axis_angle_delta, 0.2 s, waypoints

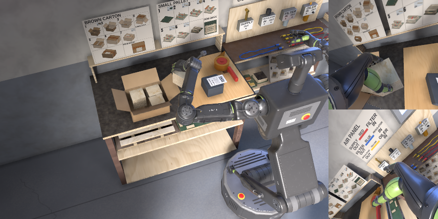R 465 -299 321, 52 84 -15, 84 -54 -9, 96, tips 15 -12 123, 21 106 124, 4 106 125, -13 107 122, -28 104 102. L 476 402 251, 19 -14 -97, -87 -48 -10, 84, tips 15 0 125, 21 -101 125, 3 -97 126, -13 -98 122, -28 -100 105. Base. Camera -742 839 1481, 62 -15 -77, -30 -95 -6

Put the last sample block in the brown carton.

right position: 0.0 0.0 0.0
left position: 0.2 3.3 0.5; rotation: 0.00 0.00 1.00 9.5; gripper: 7.0; thumb: 0.3 -5.0 -0.9; index: -0.1 2.5 0.4; middle: 0.1 1.2 -0.1; ring: 0.0 0.4 0.1; little: 0.0 -0.1 0.0
base: 0.0 -0.1 0.0
